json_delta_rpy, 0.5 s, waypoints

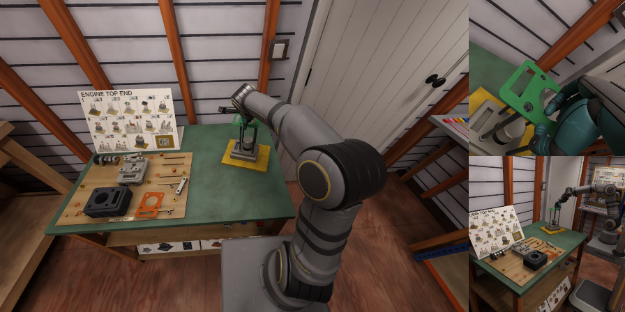R 547 69 220, 3 2 -100, 91 -41 2, 7, tips 15 25 90, 15 51 91, 6 37 57. Base. Camera 17 154 656, 65 -4 -76, -6 -100 0

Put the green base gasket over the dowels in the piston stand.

{"arm": {"position": {"x": -0.4, "y": 0.2, "z": -55.1}, "grip": 0.05, "thumb": {"thumb_x": 0.0, "thumb_y": 1.0, "thumb_z": -0.9}, "index": {"index_x": 0.4, "index_y": -3.1, "index_z": -1.7}, "middle": {"middle_x": 0.0, "middle_y": 0.0, "middle_z": 0.2}}}
